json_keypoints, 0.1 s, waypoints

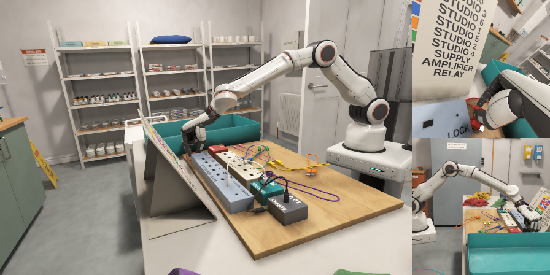R 744 -401 41, 4 -7 -100, 54 -84 8, 0, tips 21 53 176, 22 82 178, 9 62 97, -14 57 87, -30 57 78. Base. Camera 1209 407 388, -53 -80 -29, -82 57 -6
{"arm": {"points": [739.1, -393.0, 160.5, 738.7, -392.8, 40.1, 749.4, -409.6, 41.7], "thumb": [21.4, 53.0, 176.3], "index": [22.4, 82.3, 178.3], "middle": [9.1, 61.6, 97.2], "ring": [-14.0, 57.2, 86.6], "little": [-30.0, 56.5, 77.9]}, "base": [0.0, 0.0, 0.000]}

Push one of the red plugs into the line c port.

{"arm": {"points": [739.1, -393.2, 160.3, 738.6, -392.9, 39.9, 749.4, -409.9, 41.5], "thumb": [23.4, 70.3, 170.3], "index": [25.5, 63.2, 171.5], "middle": [9.1, 61.6, 93.2], "ring": [-14.0, 58.2, 82.6], "little": [-30.0, 57.5, 74.9]}, "base": [0.2, 0.1, 0.001]}
